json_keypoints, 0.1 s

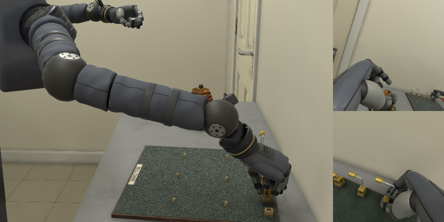R 379 -737 40, 20 27 -94, 81 -59 0, 2, tips 15 34 124, 16 58 126, 7 44 69, -9 40 62, -21 40 56. L 435 69 310, -14 -92 -36, -91 27 -33, 11, tips 15 -28 124, 15 -65 126, 6 -43 74, -10 -40 67, -21 -39 59. Base. Camera -248 -1460 491, 45 85 -29, 88 -47 0
{"right": {"points": [354.6, -770.1, 152.4, 370.0, -730.8, 39.5, 387.5, -743.5, 39.6], "thumb": [15.0, 34.4, 124.4], "index": [16.0, 58.0, 125.8], "middle": [6.7, 43.9, 69.3], "ring": [-9.4, 40.2, 61.7], "little": [-20.7, 39.5, 55.9]}, "left": {"points": [452.6, 180.3, 353.0, 421.3, 73.7, 305.3, 449.6, 65.3, 315.5], "thumb": [14.7, -28.1, 124.1], "index": [15.4, -65.2, 125.5], "middle": [5.8, -43.5, 74.2], "ring": [-10.2, -40.2, 66.5], "little": [-21.2, -39.3, 59.2]}, "base": [0.0, 0.0, 0.000]}

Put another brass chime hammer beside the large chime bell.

{"right": {"points": [354.4, -769.9, 152.6, 370.3, -731.0, 39.8, 386.8, -743.0, 39.8], "thumb": [16.0, 47.7, 120.0], "index": [18.5, 42.2, 120.1], "middle": [6.7, 43.9, 66.9], "ring": [-9.9, 40.3, 60.0], "little": [-20.8, 39.5, 54.6]}, "left": {"points": [452.5, 180.5, 353.1, 421.0, 73.9, 305.3, 449.6, 65.5, 315.7], "thumb": [14.9, -28.6, 124.1], "index": [15.3, -65.0, 125.5], "middle": [5.7, -43.5, 74.3], "ring": [-10.3, -40.1, 66.1], "little": [-20.7, -39.3, 59.3]}}
